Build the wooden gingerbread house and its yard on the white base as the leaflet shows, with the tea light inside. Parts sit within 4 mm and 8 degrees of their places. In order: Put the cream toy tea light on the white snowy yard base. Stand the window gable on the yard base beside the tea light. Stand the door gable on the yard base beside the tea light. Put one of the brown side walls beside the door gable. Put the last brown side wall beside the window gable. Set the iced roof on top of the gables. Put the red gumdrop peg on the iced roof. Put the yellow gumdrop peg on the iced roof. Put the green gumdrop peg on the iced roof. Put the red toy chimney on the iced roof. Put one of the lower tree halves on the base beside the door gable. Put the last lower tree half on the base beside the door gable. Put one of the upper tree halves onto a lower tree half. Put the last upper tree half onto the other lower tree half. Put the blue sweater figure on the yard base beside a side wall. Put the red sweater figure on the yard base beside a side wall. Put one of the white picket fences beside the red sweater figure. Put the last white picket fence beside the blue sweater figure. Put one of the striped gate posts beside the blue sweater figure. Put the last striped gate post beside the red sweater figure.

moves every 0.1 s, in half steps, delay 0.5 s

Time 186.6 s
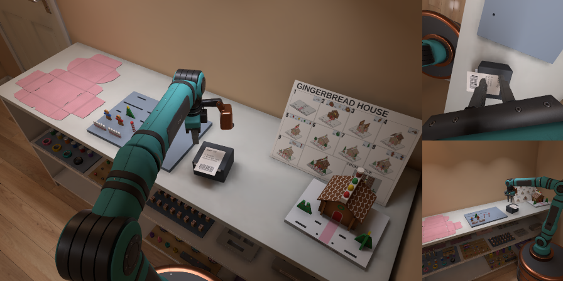C546 R472705451501600499503501600027

R374502615501530503500
R374504615502528501500
R372508614502528501500
R371512613502528501500
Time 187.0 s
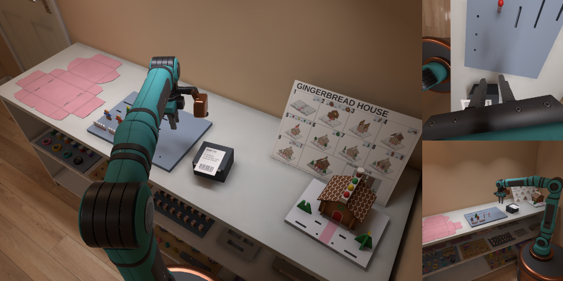C546 R454705468501600499517500599027

R370520610502530501500
R373530607501528503500
R383542595501522503500
R400552580501516503500
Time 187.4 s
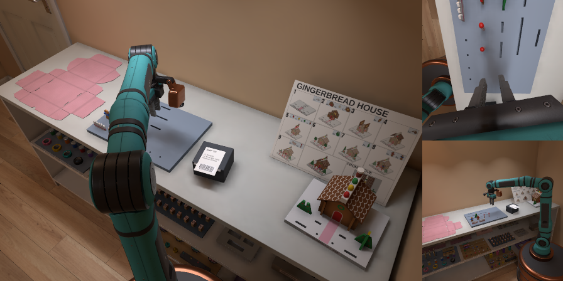C546 R432706489501600499535500594027

R432556555
R459552533
R483538515
R495520504502500501500
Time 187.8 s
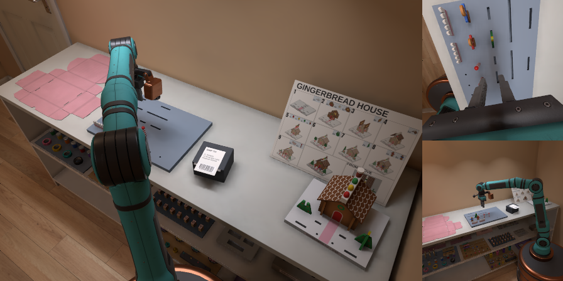C546 R414708504501600499548500588027

hold
hold
hold
hold
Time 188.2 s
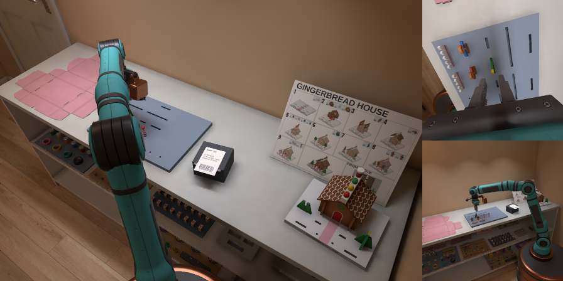C546 R401717515501600499554500584027

R501496498
hold
R504494498
hold
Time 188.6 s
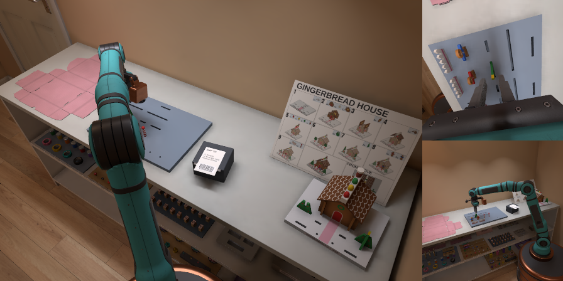C546 R400720516500600500554500584027

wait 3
R502516497
R502534497
R502546497
R501542498
R501528498
hold
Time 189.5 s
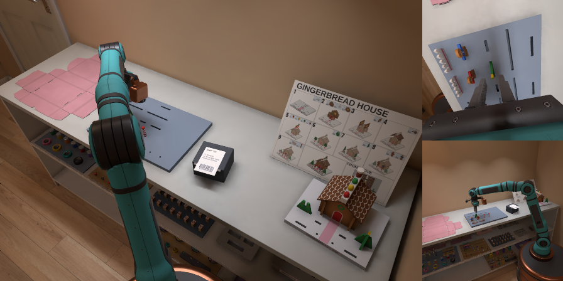C546 R400719516500600500554500584027

hold
R501496498500500500473
hold
hold
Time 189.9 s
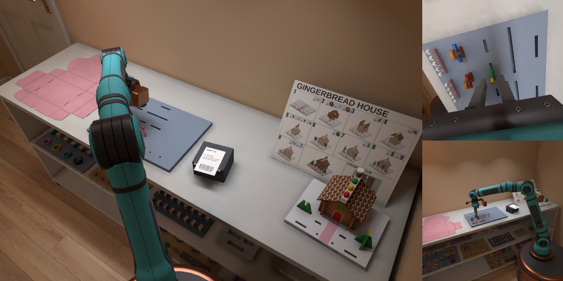C546 R400726516500600500554500584027

hold
hold
hold
R499482497
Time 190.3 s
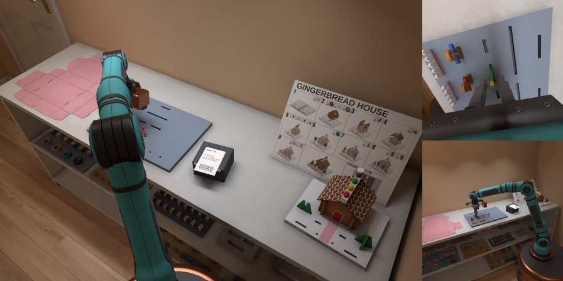C546 R400728516500600500554500584021

R502462497
R508436491
R518420483
R542412466502494501500
R568414449500488500500
R597426428500478500500
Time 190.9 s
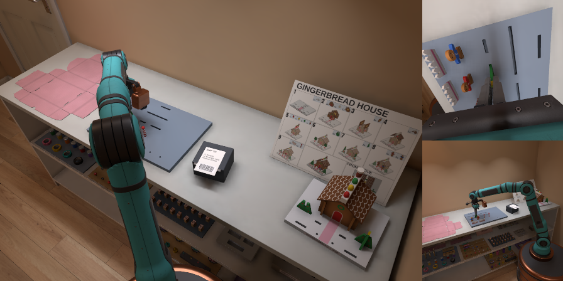C546 R400727516500600499554500584005

R616440414500472500500
R627456405500466500500
R632466401501464498500
R636476399499464497500
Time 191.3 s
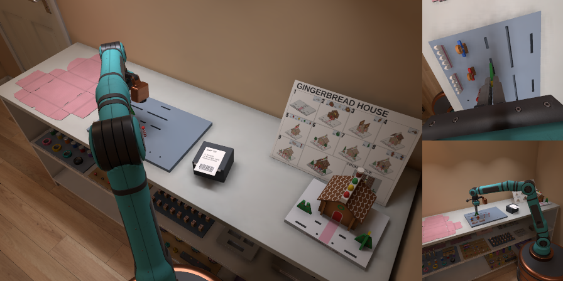C546 R403715513500600500552500585005

R636484399499464497500
R637490400498464499500
R636494399498464499500
R637496397501464498500
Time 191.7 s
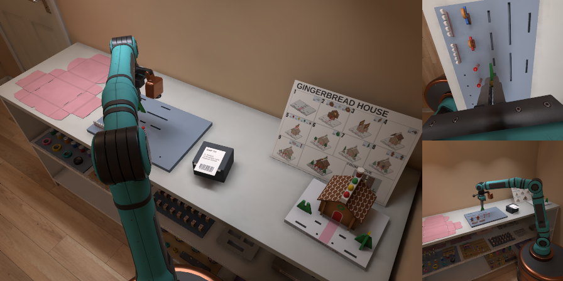C546 R419706502499600500541500591005

R637498397501464498500
R637498397499464497500
R636498399499462497500
R637498400499462497500
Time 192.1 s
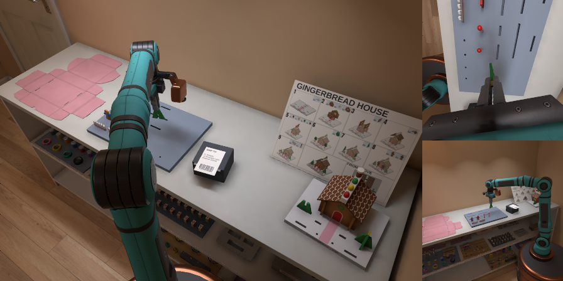C546 R443703484499600500519500598005

R636498399499464497500
R637498397499464497500
R637500397499464497500
R637498397499464497500
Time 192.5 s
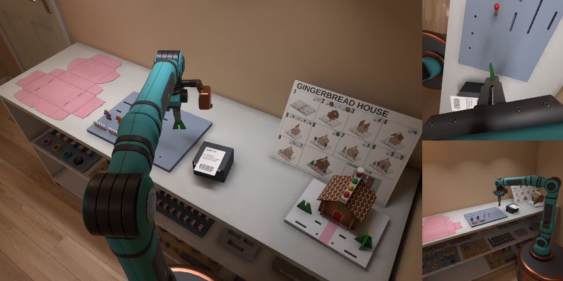C546 R465703468499600500499500600005

R636498399499464497500
R636498399499464497500
R636498399499464497500
R636500399499462497500
